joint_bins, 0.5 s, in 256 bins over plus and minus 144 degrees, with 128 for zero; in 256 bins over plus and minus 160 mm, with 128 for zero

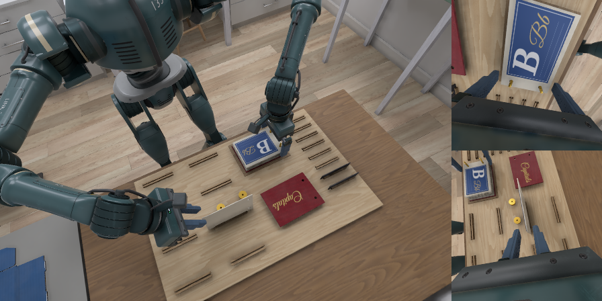R joints 86 44 -87 83 -71 62 -47, 564 -145 132, 15 55 -82, 98 -18 6, 26. L joints 106 36 -124 98 100 -65 136, 472 180 49, 1 1 -100, -98 19 0, 110. Torso joints 387. Base. Camera 750 -141 700, -45 23 -86, 58 81 -8

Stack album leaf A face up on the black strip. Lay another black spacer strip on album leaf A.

128 128 128 128 128 128 128 60 131 128 129 127 123 127 117 255 128 128 128 128
